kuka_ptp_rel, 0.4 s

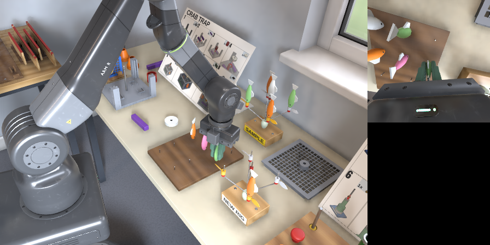R joints -11 51 94 0 36 -21, 534 27 813, 0 0 -100, 53 -85 0, 13. Torso joints 468. Base. Camera 168 -626 1548, 28 72 -64, 93 -36 1

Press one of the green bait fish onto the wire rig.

PTP_REL {A1 -0.03, A2 -2.26, A3 0.05, A4 -0.01, A5 2.21, A6 0.04}
GRIP(0.0)
